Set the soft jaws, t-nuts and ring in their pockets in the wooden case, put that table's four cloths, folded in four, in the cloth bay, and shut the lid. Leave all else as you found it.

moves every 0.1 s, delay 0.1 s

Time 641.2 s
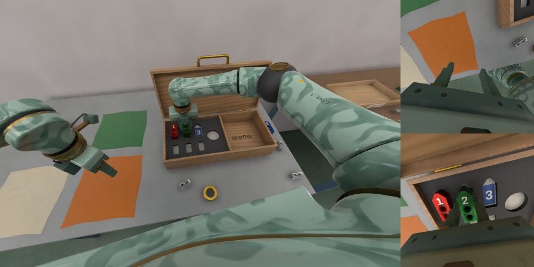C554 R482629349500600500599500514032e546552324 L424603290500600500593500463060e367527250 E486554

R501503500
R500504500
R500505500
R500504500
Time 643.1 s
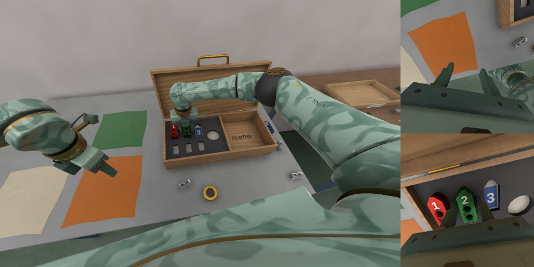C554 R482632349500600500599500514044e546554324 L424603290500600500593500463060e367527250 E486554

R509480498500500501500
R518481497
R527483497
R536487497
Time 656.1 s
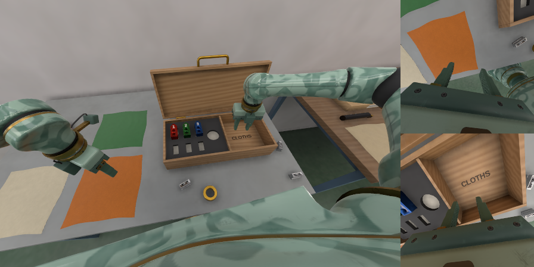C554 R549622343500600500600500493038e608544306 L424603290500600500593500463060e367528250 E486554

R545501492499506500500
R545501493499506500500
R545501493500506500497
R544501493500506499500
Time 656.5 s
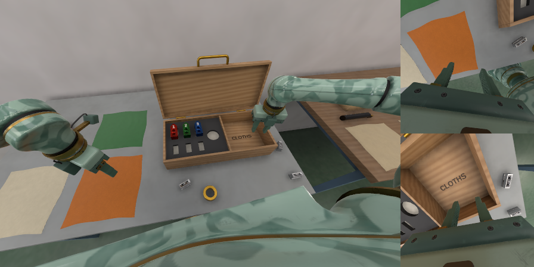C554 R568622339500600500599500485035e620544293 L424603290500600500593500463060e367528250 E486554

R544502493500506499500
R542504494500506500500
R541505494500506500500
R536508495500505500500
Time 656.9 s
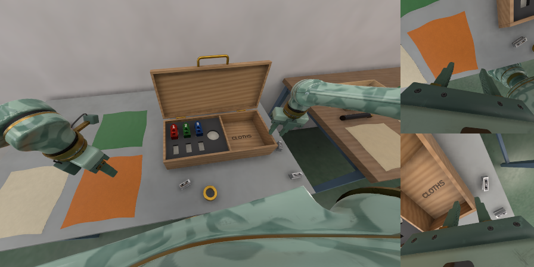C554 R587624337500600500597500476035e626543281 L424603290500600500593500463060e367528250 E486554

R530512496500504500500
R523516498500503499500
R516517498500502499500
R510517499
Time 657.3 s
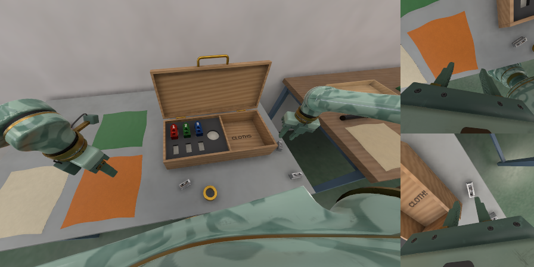C554 R596629335500600500596500472035e628543278 L424603290500600500593500463060e367528250 E486554

R506516499500501500500
R502514499
R500512499
R500507500
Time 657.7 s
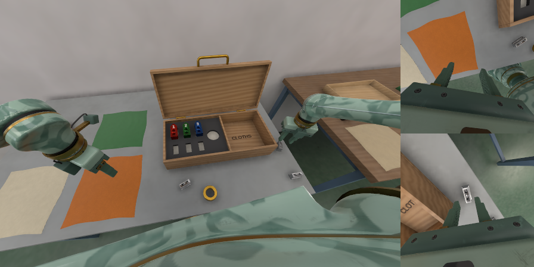C554 R598636335500600500596500471035e627545279 L424603290500600500593500463060e367528250 E486554

R500502500
hold
hold
R500506500
R500513500500500500497
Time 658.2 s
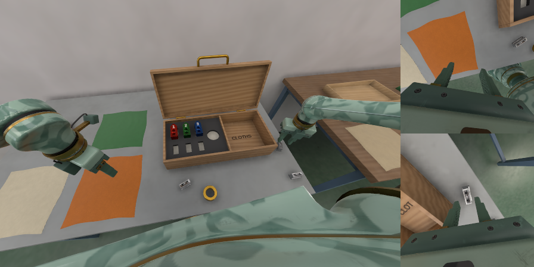C554 R598637335500600500596500471035e627545280 L424603290500600500593500463060e367528250 E486554

R500516500
R500516501501500500500
R501516500e496502508
R500514500
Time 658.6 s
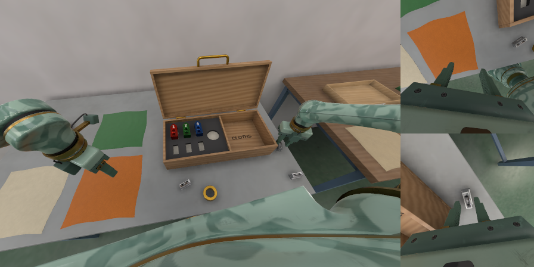C554 R598643335500600500596500471032e626547282 L424603290500600500593500463060e367528250 E486554

R500508501
hold
hold
hold
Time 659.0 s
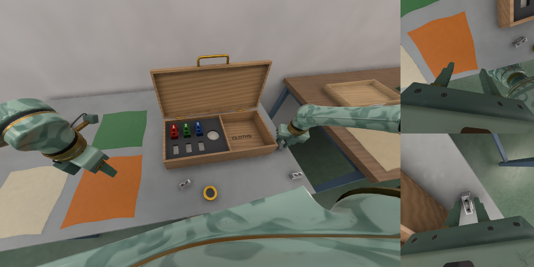C554 R598647335500600500596500471032e625547284 L424603290500600500593500463060e367527250 E486554

R500500499500500500468
hold
hold
R500499500
hold
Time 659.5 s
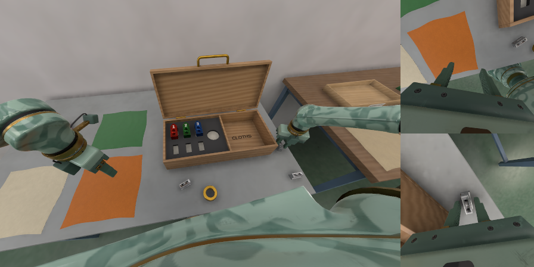C554 R598647335500600500596500471032e625547284 L424603290500600500593500463060e367527250 E486554

hold
hold
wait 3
R500493500
R500486500
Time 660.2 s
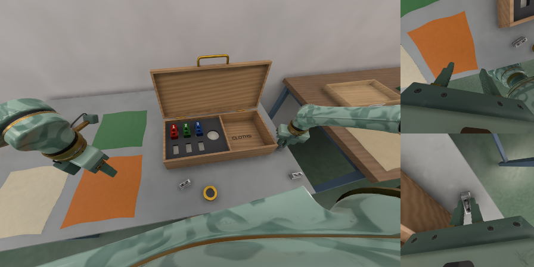C554 R599647335500600500596500471016e625547284 L424603290500600500593500463060e367527250 E486554

R500479500
R500475499
R499471500
R499468499499499500500
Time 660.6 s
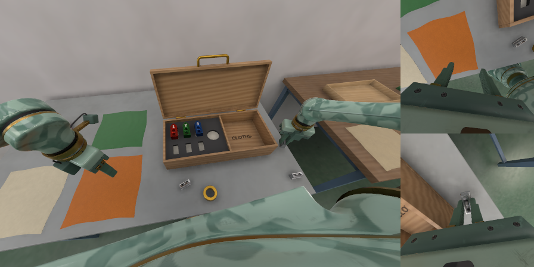C554 R598636335500600501596500471016e627544280 L424603290500600500593500463060e367527250 E486554

R495466499500496500500
R488467499500494500500
R478474498500493500500
R468481497499492500500
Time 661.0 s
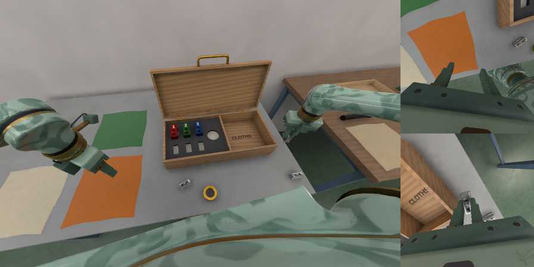C554 R593623335500600501598500478016e629542277 L424603290500600500593500463060e367527250 E486554

R460489497499492500500
R455494496500493500500
R452498495500493500500
R452499496500494501500e483500529
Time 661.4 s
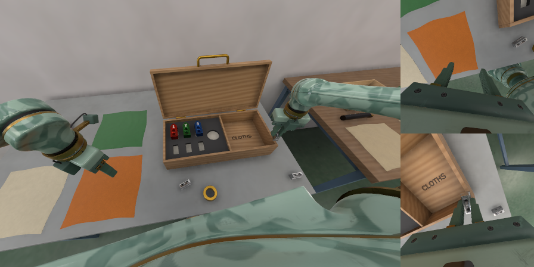C554 R578620334501600500599499487016e626542282 L424603290500600500593500463060e367527250 E486554

R452500496500495501500
R452500496500495500500
R453501495500495500500
R452500496500494501500
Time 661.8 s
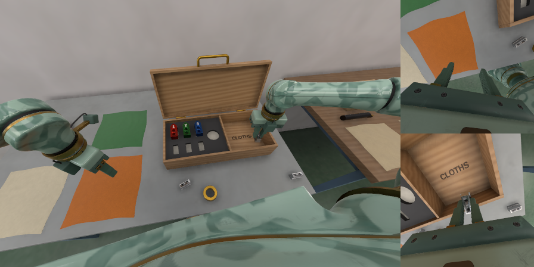C554 R557621332501600500600499495016e618543295 L424603290500600500593500463060e367527250 E486554

R452500496500494501500
R452501496500495500500
R453501496500495500500
R453501496500495500500
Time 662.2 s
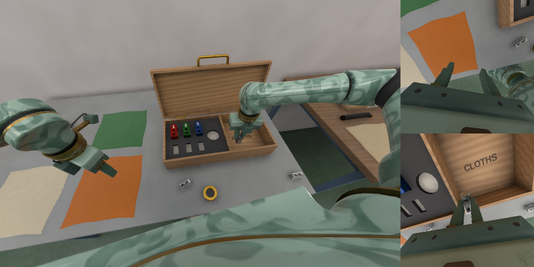C554 R534622331500600500600500504016e601545312 L424603290500600500593500463060e367527250 E486554

R453501495500495501500
R452501495500495501500
R454501496501494501500
R457502497501495500500
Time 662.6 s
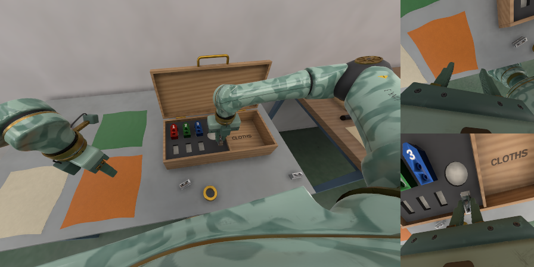C554 R517622330500600499599500511016e588546319 L424603290500600500593500463060e367527250 E486554

R464504498501497500500
R472507498
R480509499
R487509499
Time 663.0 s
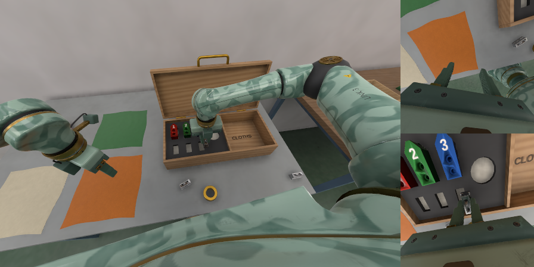C554 R502625329500600500599500515016e573548324 L424603290500600500593500463060e367527250 E486554

R493509499
R497507499
R500504500
hold
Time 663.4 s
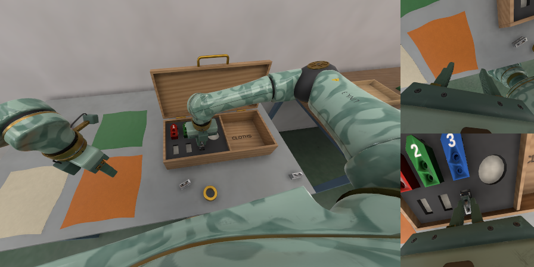C554 R499629329500600500599500515016e569551324 L424603290500600500593500463060e367527250 E486554

hold
hold
R500500500
R500502500
R500504500
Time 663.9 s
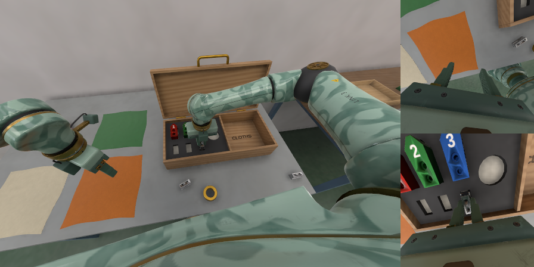C554 R499629329500600500599500515016e568552324 L424603290500600500593500463060e367527250 E486554

R500505500
R500505499
R500505499
R500505499
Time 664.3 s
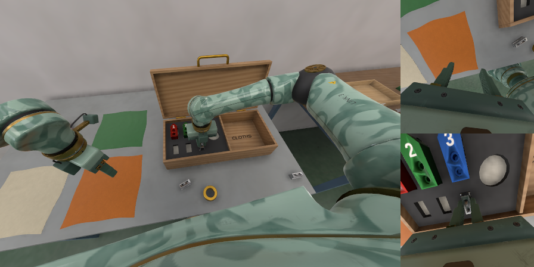C554 R499632329500600500599500514016e568553324 L424603290500600500593500463060e367527250 E486554

R500504500
R500502500
hold
hold
R500501500500500500517
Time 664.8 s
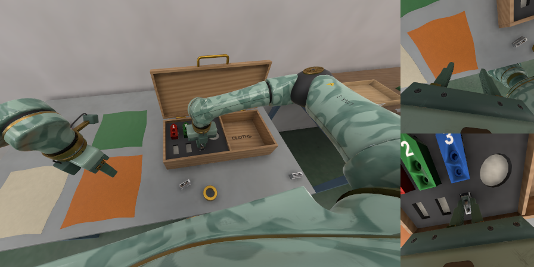C554 R499633329500600500599500515016e568554324 L424603290500600500593500463060e367527250 E486554

hold
hold
hold
hold
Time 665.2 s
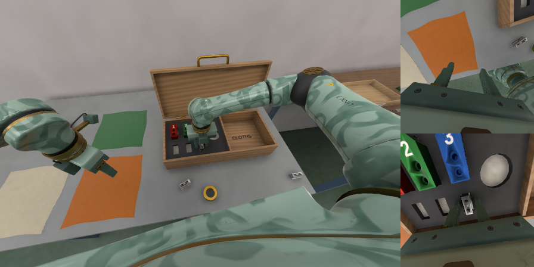C554 R499633329500600500599500515033e568554324 L424603290500600500593500463060e367527250 E486554

hold
R500493499 L505501500
R501486499 L510503501500501500496
R504482499 L515505501
R509482498 L517506501501502500495
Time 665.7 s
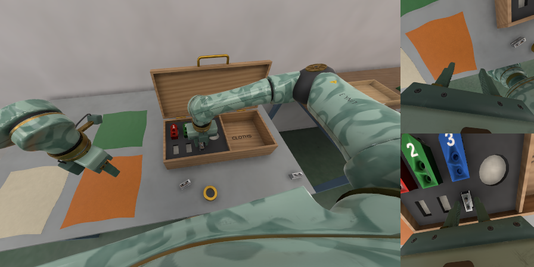C554 R500630329500600500599500515033e569553324 L427604290500600500593500462056e368528252 E486554

R517483496500504500500 L520507501501503500500
R525485494500508500500 L521507501500503500496
R533488493499510500500 L522507502500503500500
R538491492499512500500 L523508502500503499497
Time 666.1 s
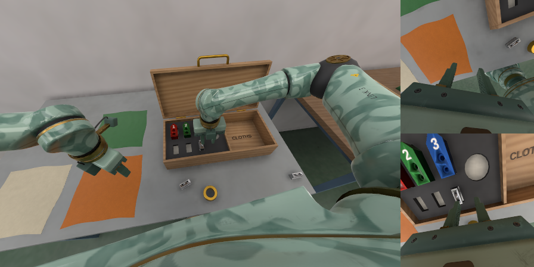C554 R508623327499600501600500507033e576547323 L435607291499600500591501459048e373529260 E486554

R540495490500514500500 L524509502500503499500
R539498489500516499500 L523509501500503500500
R538499490499517499500 L521509500501505500500
R536500490499517500500 L520509499501508500497
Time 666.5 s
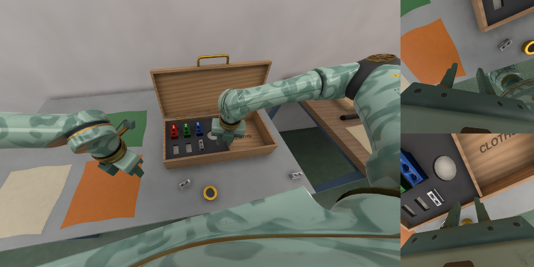C554 R524621323500600501599500487033e591545317 L444611291500600500589500454045e379531270 E486554

R536501489500517500500 L520509499500509499500
R536501489500516500500 L521510499500509499500
R537501490500516499500 L520510499500509500500
R537501490499517499500 L520510499500509500497
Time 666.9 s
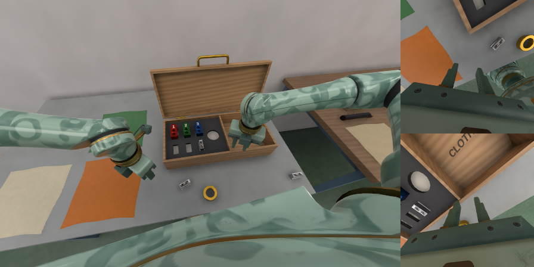C554 R541621318500600501592501460033e609544305 L454616291500600500581500442042e388535279 E486554

R536501490499517500500 L520510499500508500500
R536501489500517500500 L520510498500509500500
R536501490500516500500 L520510498500509500500
R536501490500516500500 L520510499500509499497
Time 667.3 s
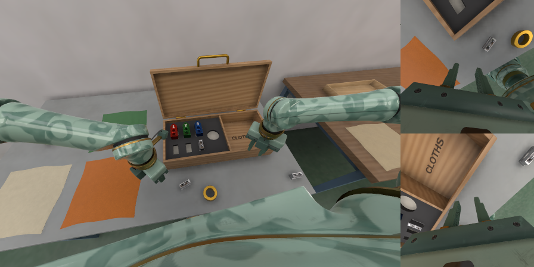C554 R555622314499600500581501441033e619543294 L461619291500600500574500433039e394537284 E486554

R536501490500517499500 L520510499501508499500
R535501490500517499500 L519510499501508500500
R536502490500517500500 L519510499500509500500
R537503489500516500500 L518510499500509500500
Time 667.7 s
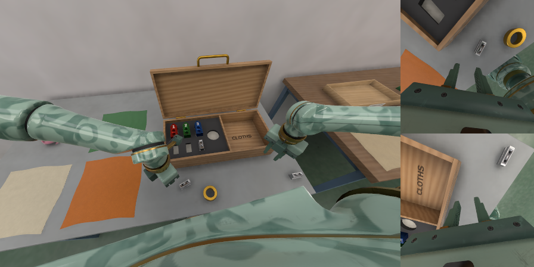C554 R570622310500600501564501423033e628543278 L470624290500600501566501425036e402540289 E486554

R537505488499516500500 L516510499500507500500
R537507488499517500500 L513511499500506500500
R538509487500517499500e507498461 L510511500500505499500
R538511486500516499500e505499462 L509511500500504499500
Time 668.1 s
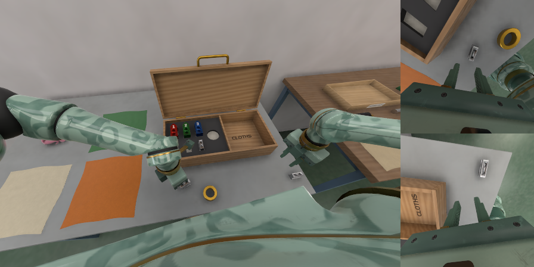C554 R586625305499600500544500410033e633541260 L476629290500600500557500418036e410543292 E486554

R535513486500516500500e503498467 L509511500500503500500
R530514488500516500500e501498476 L509510500501504500500
R522515491500512500500e500500487 L508510500501504500500
R515515494500506499500 L506509499500503500500
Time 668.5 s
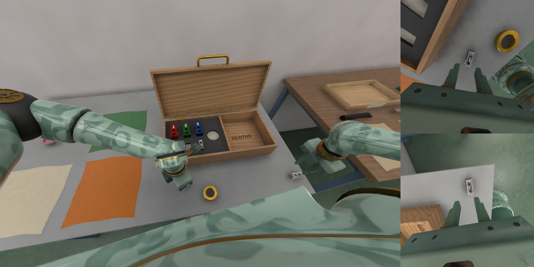C554 R601632299500600500521500402033e634540246 L480634290500600500552500415036e415547294 E486554

R508513497500503499500 L505507500500502500500
R503511498500502500500 L504506500
R501507499
hold
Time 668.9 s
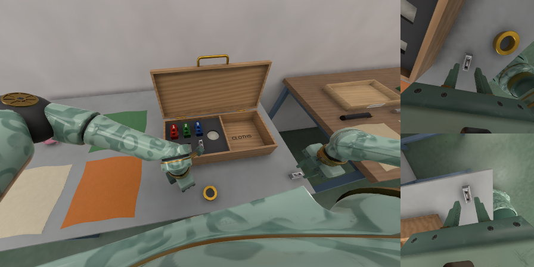C554 R603637298500600500517500402033e634541247 L482637290500600500550500414036e418549294 E486554

L500500500
hold
R500500500 L500501500
R500506500500501500500 L500506500
R500512500 L500512500
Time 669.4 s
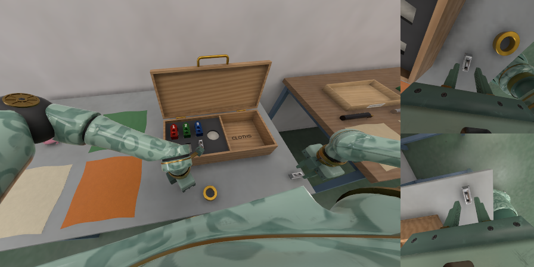C554 R603637298500600500517500402033e634541247 L482637290500600500550500414036e418549294 E486554

R500516500e499499516 L500516500
R501517500500501500500e499497518 L499517500499501500500
R501516500e498498518 L500516500
R500513500 L500514500
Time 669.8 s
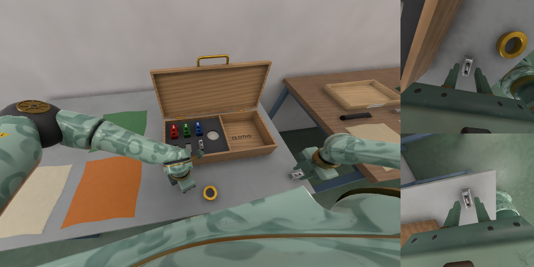C554 R603644298500600500516500401033e634540255 L482644291500600500550500413036e419554294 E486554

R500508500 L500509500
R500503499
hold
hold
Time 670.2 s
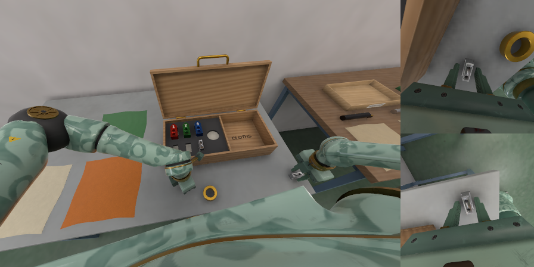C554 R603647298500600500516500401033e634541257 L482647291500600500550500413036e420556293 E486554

R500499500500500499467 L500499500500499500464
hold
R500500500500500500500
hold
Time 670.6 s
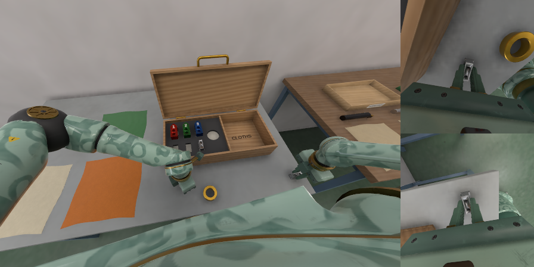C554 R603647298501600500516500401016e634541257 L482647291500600500550500414015e419556293 E486554

L500500499
hold
hold
R500493500500499500500 L500493499
R500487500 L500487500500499500500
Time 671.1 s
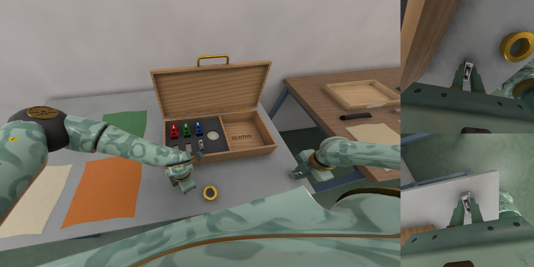C554 R604646298500600500516500401016e634541256 L482646290500600499550500414016e419555293 E486554

R499481500500498500500 L499480500501498500500
R499478500500497500500 L499477500501497500500
R497477501500495500500 L499475501500496500500
R494478504500493500500 L499474502500493500500
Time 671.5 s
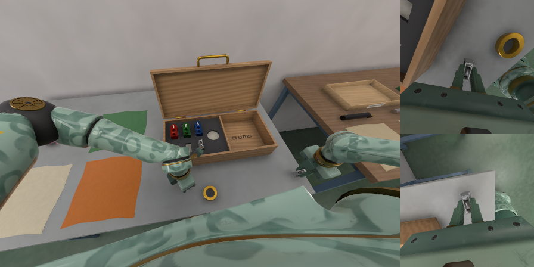C554 R603639299500600500519500402016e634539252 L482639291500600501553500415016e418551294 E486554

R491480507500490500500 L498473504500489500500
R488482509500486500500 L497474505500485500500e490491498
R486485511500484500500 L497478508500484500500e489495497
R484487512500484500500 L496482509500483500500e493493498
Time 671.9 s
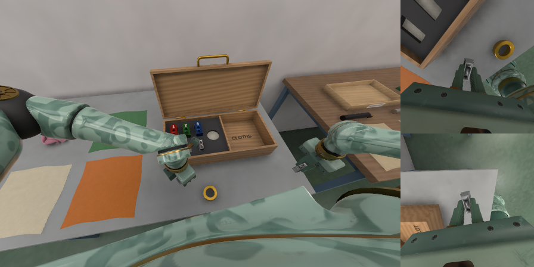C554 R599631302500600500536500407016e634538250 L481628292500600501567500426016e415545294 E486554

R483488513500484500500 L496486512500483500500e494494498
R483488512500484500500 L495490515500483500500
R482489512500484500500 L494494518500484500500
R481491511501484500500 L493497519500484500500
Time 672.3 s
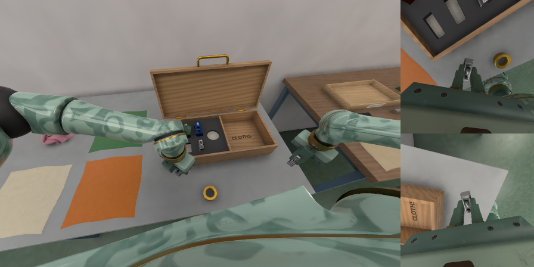C554 R591626308500600500559500419016e633539258 L479623299500600500585500447016e411543293 E486554

R479493511501484500500 L493498520500483500500
R477495510500484500500 L493498519500483500500
R475496509500484500500 L493498519500483500500
R475497509500484501500 L493498520500484500500
